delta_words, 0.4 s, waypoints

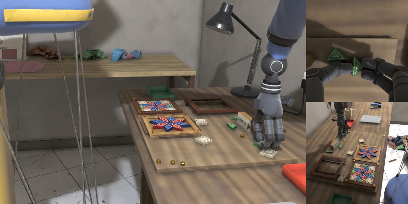R 371 470 1053, -1 100 0, 14 0 -99, 19, tips 0 -21 157, 15 20 159, -15 20 159. Camera 497, 1 30 95, 100 -3 0

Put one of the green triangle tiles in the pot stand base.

R right 0 close 10t500505501i500494501m500494501
